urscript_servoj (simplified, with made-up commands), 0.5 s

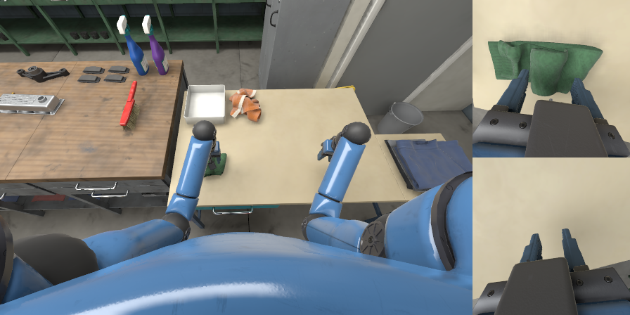R joints 29 8 111 3 -110 -16, 454 -406 901, 17 -3 -99, -19 -98 0, 35. L joints -19 12 101 -4 -111 20, 486 90 870, 4 6 -100, 5 -100 -5, 70. Torso joints 688. Base. Camera 95 -4 1596, 48 -3 -88, -6 -100 0
right: servoj([0.4984, 0.1416, 1.9407, 0.0575, -1.9168, -0.2788])
right: rq_move(160)
left: servoj([-0.3345, 0.2103, 1.7551, -0.0723, -1.9401, 0.3518])
left: rq_move(66)
set_torso([0.688])
set_base([0.000, 0.000, 0.0000])

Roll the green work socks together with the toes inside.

left: servoj([-0.2716, 0.1973, 1.6854, 0.0026, -1.8817, 0.3138])
left: rq_move(74)
set_base([0.000, 0.000, 0.0002])
